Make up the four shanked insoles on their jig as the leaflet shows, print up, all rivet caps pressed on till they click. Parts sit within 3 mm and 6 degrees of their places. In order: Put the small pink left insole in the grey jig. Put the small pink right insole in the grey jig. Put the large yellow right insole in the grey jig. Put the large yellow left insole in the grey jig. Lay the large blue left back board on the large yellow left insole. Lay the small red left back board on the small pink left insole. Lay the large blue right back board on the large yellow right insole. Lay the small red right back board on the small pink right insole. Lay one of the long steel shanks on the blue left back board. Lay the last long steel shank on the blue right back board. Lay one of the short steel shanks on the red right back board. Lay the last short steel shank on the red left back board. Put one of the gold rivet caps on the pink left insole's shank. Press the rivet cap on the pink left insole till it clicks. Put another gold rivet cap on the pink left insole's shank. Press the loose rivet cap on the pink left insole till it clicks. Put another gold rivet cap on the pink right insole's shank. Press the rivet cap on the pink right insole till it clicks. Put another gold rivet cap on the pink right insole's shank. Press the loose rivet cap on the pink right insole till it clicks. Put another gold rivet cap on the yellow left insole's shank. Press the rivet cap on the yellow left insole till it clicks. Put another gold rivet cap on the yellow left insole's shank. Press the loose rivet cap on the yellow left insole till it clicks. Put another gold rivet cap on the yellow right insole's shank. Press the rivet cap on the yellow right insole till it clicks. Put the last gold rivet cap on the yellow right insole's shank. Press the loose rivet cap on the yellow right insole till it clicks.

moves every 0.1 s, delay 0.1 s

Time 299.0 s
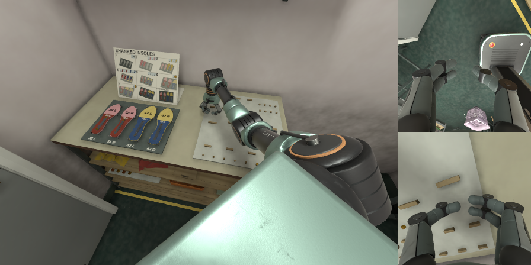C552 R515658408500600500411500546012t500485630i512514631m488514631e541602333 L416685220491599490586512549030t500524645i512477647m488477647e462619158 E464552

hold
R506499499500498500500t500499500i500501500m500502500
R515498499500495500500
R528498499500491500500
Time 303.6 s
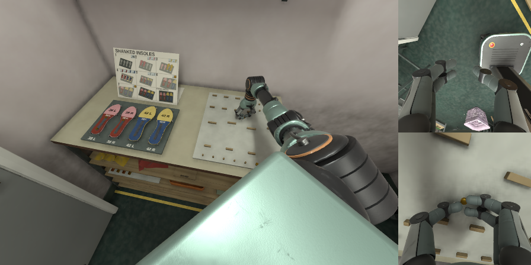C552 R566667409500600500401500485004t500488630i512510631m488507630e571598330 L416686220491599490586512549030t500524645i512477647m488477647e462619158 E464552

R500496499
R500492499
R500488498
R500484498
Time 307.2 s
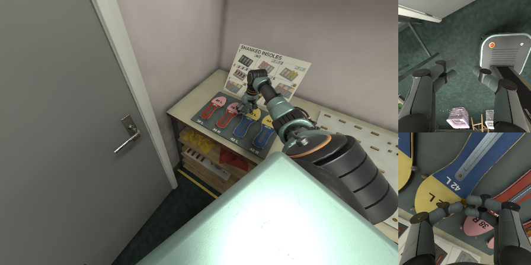C552 R566658409500600500401500485004t500488630i512511631m488507630e575596330 L416686220492599490586512549030t500524645i512477647m488477647e462619158 E464552

hold
R493499496500503500500
R483498492500506500500
R469498487500511500500
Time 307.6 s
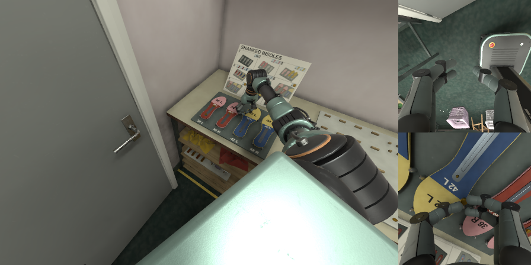C552 R562658407500600500401500489004t500488630i512511631m488507630e574597329 L416685220491599490586512549030t500524645i512477647m488477647e462619158 E464552

R459499482500515500500
R452499480500517500500
R450499479500518500500
R455500481500517500500
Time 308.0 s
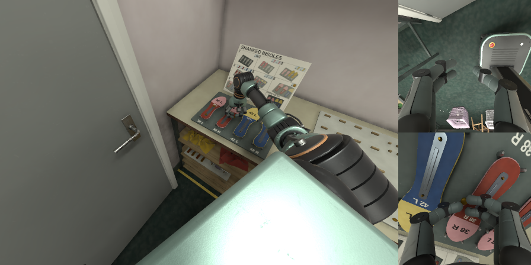C552 R544658400500600500401500513004t500488630i512511631m488507630e570604325 L416686220491599490586512549030t500524645i512477647m488477647e462619158 E464552

R463503484500514501500
R476504489500509501500
R488504494500504500500
R496502497500502500500
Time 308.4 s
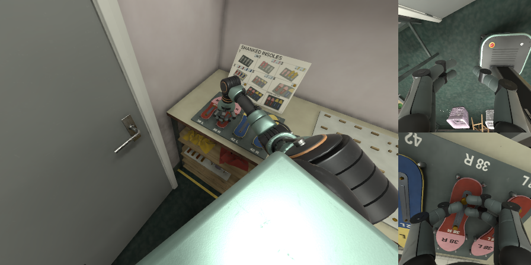C552 R533660396500600500404500527004t500488630i512511631m488507630e565609323 L416686220491599490586512549030t500524645i512477647m488477647e462619158 E464552

hold
R500499499
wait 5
R500499499
R499501499
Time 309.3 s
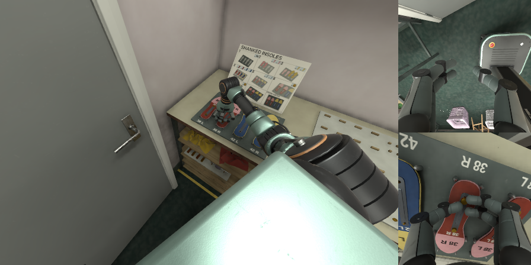C552 R532661395500600500404500528004t500488630i512511631m488507630e564609323 L416686220491599490586512549030t500524645i512477647m488477647e462619158 E464552

R499502498
R499503498
R500502499
R500501499
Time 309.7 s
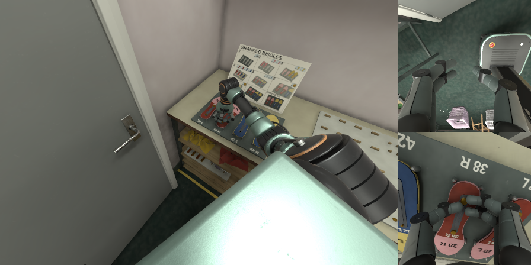C552 R532662395500600500404500528004t500488630i512511631m488507630e564610323 L416686220491599490586512549030t500524645i512477647m488477647e462619158 E464552

hold
hold
hold
hold
Rt500502500
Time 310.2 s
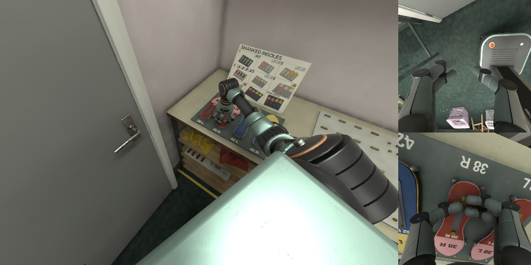C552 R532662395500600500404500528004t500488630i512511631m488507630e564610323 L416686220491599490586512549030t500524645i512477647m488477647e462619158 E464552

Rt500501500i500499500
Rt500499500i500501500m500501500
Rt500498500i500502500m500502500
Rt500496500i500504500m500504500
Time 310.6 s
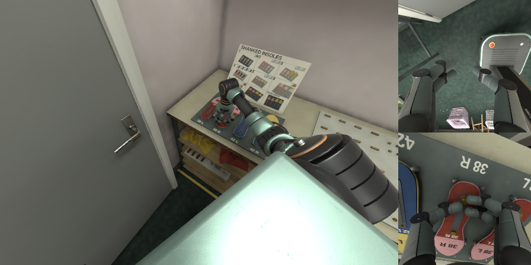C552 R532662395500600500404500528005t500488630i512512631m488508630e564610323 L416686220491599490586512549030t500524645i512477647m488477647e462619158 E464552

Rt500496500
hold
Rt500499500m500503500
R500498499i500500499m500503500
R500494499t500501500
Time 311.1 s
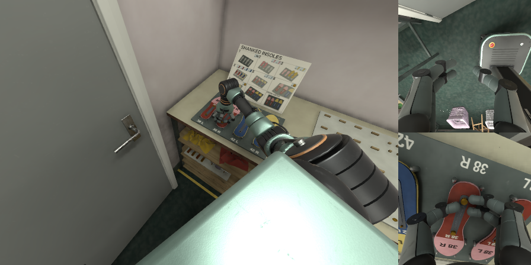C552 R532662395500600500404500528012t500484630i512515631m488512630e564610323 L416686220491599490586512549030t500524645i512477647m488477647e462619158 E464552

R499490499
R493491499
R486495498
R488499497500499500500
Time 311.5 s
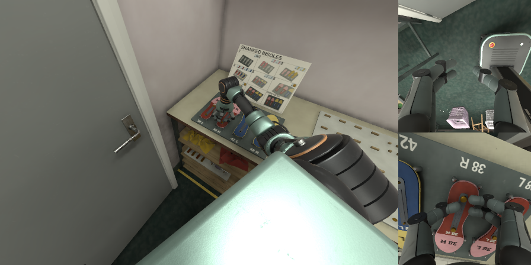C552 R530660395500600500404500528012t500485630i512514630m488514630e562610323 L416686220491599490586512549030t500524645i512477647m488477647e462619158 E464552

R495502498
R500503499
R500504499
R500505499
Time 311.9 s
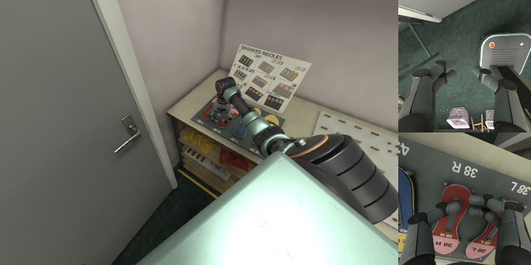C552 R528661395500600500404500527012t500485629i512514630m488514630e561610323 L416686220491599490586512549030t500524645i512477647m488477647e462619158 E464552

R501507499
R501507499t500499501
R500506499
R499502499t500498503
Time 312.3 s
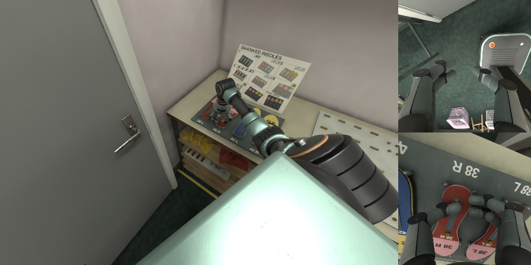C552 R528662396500600500404500527011t500486627i512514630m488514630e561611324 L416686221491599491586512549030t500524645i512477647m488477647e462619159 E464552

R498497499
R499494499t500497504
R500491499t500498503
R500489498t500500501
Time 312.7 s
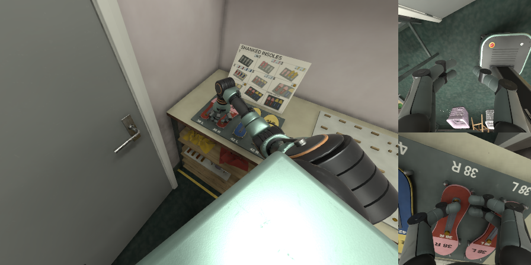C552 R528661395500600500404500527013t500484630i512514630m488514630e561610323 L416686220491599490586512549030t500524645i512477647m488477647e462619158 E464552

R500489498t500501499
R500493499
hold
hold
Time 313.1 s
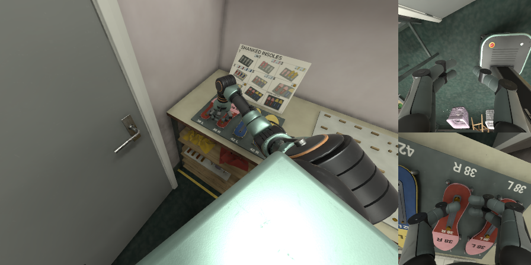C552 R528657395500600500404500527012t500485630i512514630m488514630e561610324 L416686220491599490586512549030t500524645i512477647m488477647e462619158 E464552

hold
hold
B496498496
B489493489
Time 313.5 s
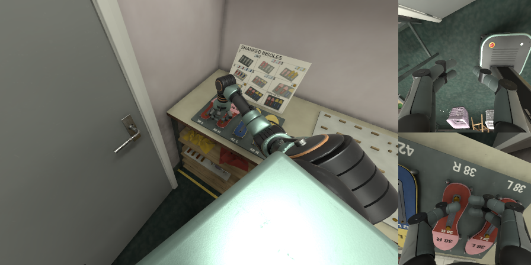C552 R528658395500600500404500527012t500485630i512514630m488514630e562610323 L417686220492599490586512549030t500524645i512477647m488477647e463619158 E464552

B479488480
B470483471
B461479463
B454475456
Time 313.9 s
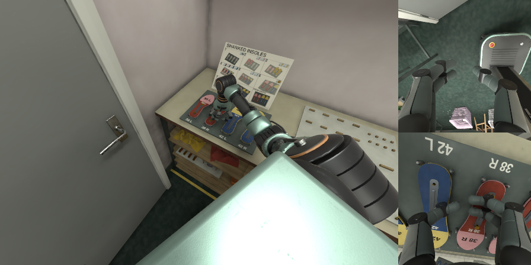C552 R528658394500600500404500527012t500485630i512514630m488514630e563609323 L417686220492599490586512549030t500524645i512477647m488477647e464619157 E464552

B450472451
B444469445
R501499499 B442469444
B439468441
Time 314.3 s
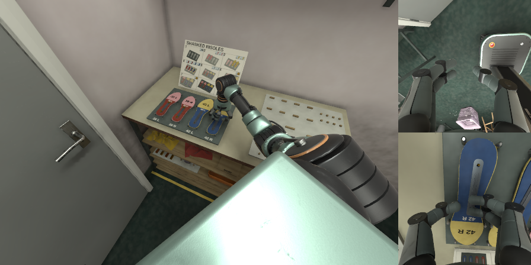C552 R528658395500600500404500527012t500485630i512514630m488514630e562609323 L417685220491599490586512549030t500524645i512477647m488477647e462619157 E464552

B437467439
B440468442
B440469443
B445471447
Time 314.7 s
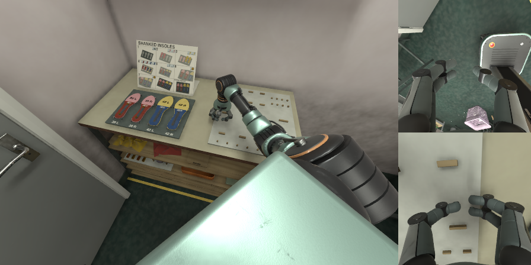C552 R527658395500600500404500527012t500485630i512514630m488514630e561610323 L416685220491599490586512549030t500524645i512477647m488477647e461619158 E464552

B450473451
B457476457
B466481466
B474485474
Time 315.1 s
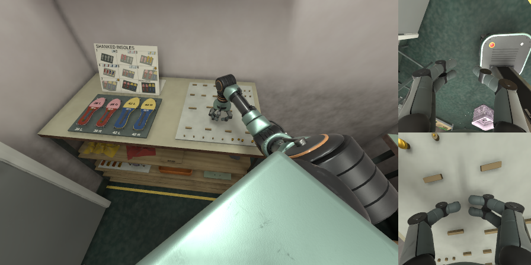C552 R527658395499600500404499527012t500485630i512514630m488514630e560610324 L415685221491599490586513549030t500524645i512477647m488477647e460619159 E464552

B482490483
B491495492
hold
hold
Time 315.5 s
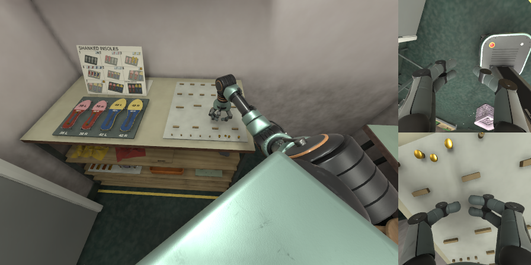C552 R527657395500600500404500527012t500485630i512514630m488514630e561610324 L416686220491599491586512549030t500524645i512477647m488477647e461619159 E464552

hold
hold
hold
hold
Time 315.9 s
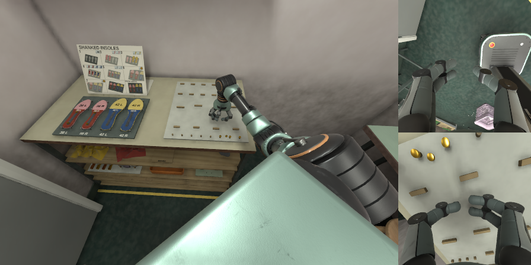C552 R528658395500600500404500527012t500485630i512514630m488514630e561610323 L416686220491599490586512549030t500524645i512477647m488477647e462619158 E464552

hold
hold
R499498492500498500500t500499499i500501500m500502500
R499498483500496500500
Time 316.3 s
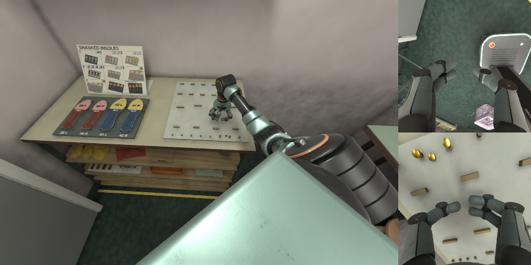C552 R528658394500600500404500526013t500485630i512515630m488514630e562610323 L416686220492599490586512549030t500524645i512477647m488477647e462619158 E464552

R499497470500492500500t500499500
R497497460500489500500
R497498458500489500500
R497499462500490500500
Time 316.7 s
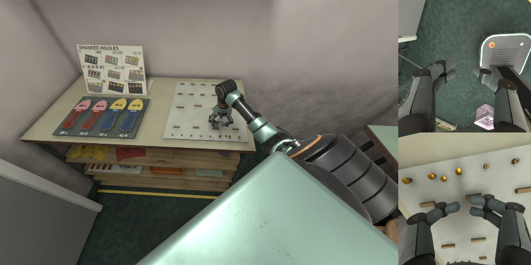C552 R527657380500600501401500513015t500484630i512515631m488516630e571613315 L416686220491599490586512549030t500524645i512477647m488477647e462619158 E464552

R498501474499493500500
R499502486499496500500
R499501494
hold
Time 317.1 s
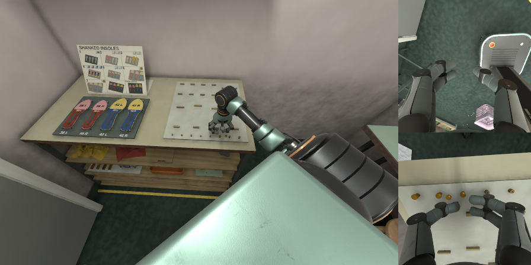C552 R526658372500600500400500506015t500484630i512515631m488516630e575614312 L416686220491599490586512549030t500524645i512477647m488477647e462619158 E464552

hold
hold
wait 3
R501503500
R502507500
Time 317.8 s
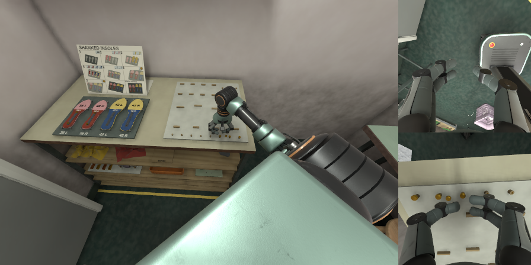C552 R526658373500600500400500506015t500484630i512515631m488516630e575614311 L416686220491599490586512549030t500524645i512477647m488477647e462619158 E464552

R502511499
R501513499
R501511499
R501507499
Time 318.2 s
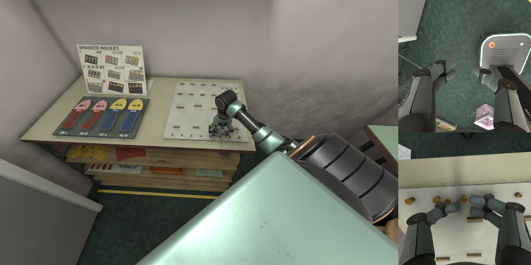C552 R527664373500600500400500506015t500484630i512515631m488516630e574615310 L416686220491599490586512549030t500524645i512477647m488477647e462619158 E464552

hold
R500500499
Rt500505500i500496500m500496500
Ri500495500m500495500
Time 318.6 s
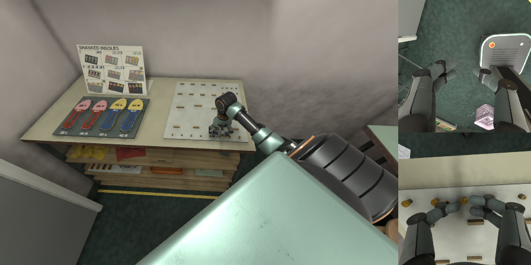C552 R527665373500600500400500506013t500485630i512515631m488515630e574616310 L416686220491599490586512549030t500524645i512477647m488477647e462619158 E464552

Rt500505500i500495500
Rt500504500i500495500m500495500
Rt500499500i500499500m500495500
Rm500495500
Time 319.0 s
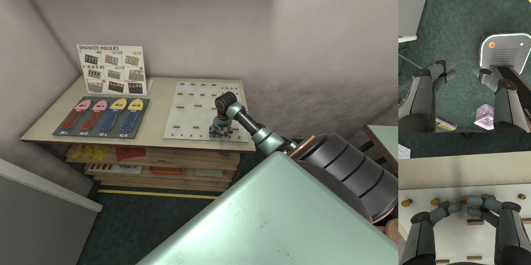C552 R527664373500600500400500506005t500488630i512511631m488509630e574615310 L416686220491599490586512549030t500524645i512477647m488477647e462619158 E464552

Ri500500499m500495500
Rt500502499i500498499m500500499
Rt500503498i500497499m500501499
R500498499t500503499
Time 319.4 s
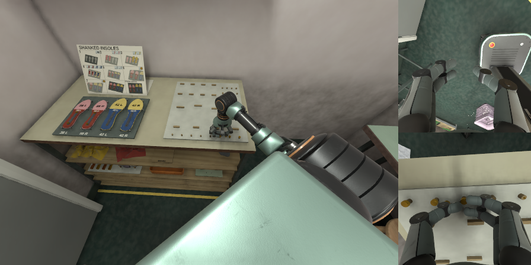C552 R527664373500600500400500506004t500488630i512511631m488506630e574615310 L416686220491599490586512549030t500524645i512477647m488477647e462619158 E464552

R500496499
R500491499
R500486499
R500485499
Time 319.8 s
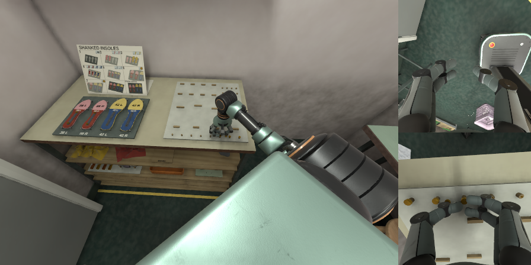C552 R527661373500600500400500506004t500488630i512511631m488507630e575614310 L416686220491599490586512549030t500524645i512477647m488477647e462619158 E464552

R500487499
R500492499
hold
hold
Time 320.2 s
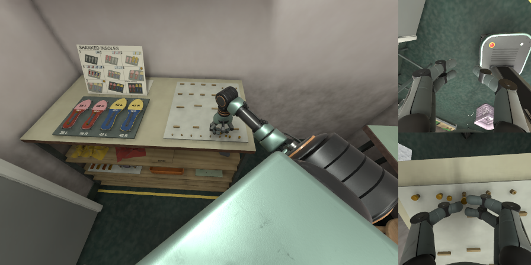C552 R527658373500600500400500506004t500488630i512511631m488507630e575613312 L416686220491599490586512549030t500524645i512477647m488477647e462619158 E464552

hold
B503500502
B511502510
B523504520
B535506530
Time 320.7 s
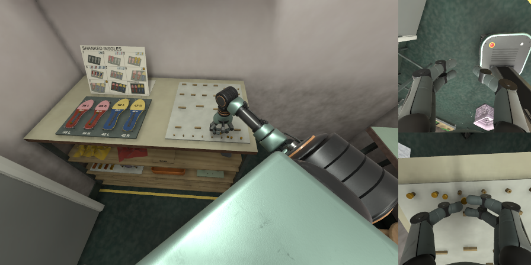C552 R526658373500600500400500506004t500488630i512511631m488507630e574613313 L415685221491599491586512549030t500524645i512477647m488477647e460619160 E464552

B546508539
B554510547
B561511553
B564512556
